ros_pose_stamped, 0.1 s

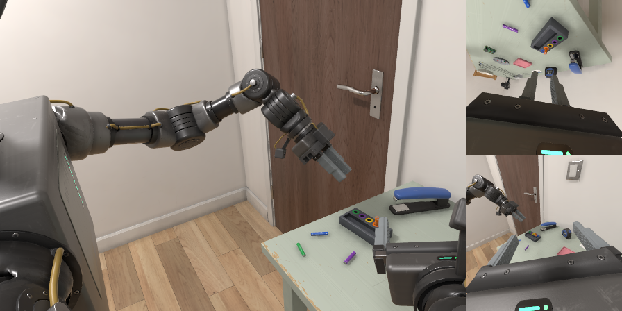R 532 -258 1094, 71 69 -15, 71 -67 22, 110. L 684 95 947, 37 -64 -67, 87 50 0, 26. Camera 185 -490 1402, 33 83 -46, 90 -42 -11
right_pose: {position: {x: 0.5323, y: -0.2575, z: 1.0943}, orientation: {x: -0.665, y: -0.363, z: -0.628, w: 0.178}}
right_gripper: {position: 0.1100}
left_pose: {position: {x: 0.6837, y: 0.0951, z: 0.9470}, orientation: {x: 0.457, y: 0.791, z: -0.203, w: 0.353}}
left_gripper: {position: 0.0261}

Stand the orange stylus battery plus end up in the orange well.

finished: true
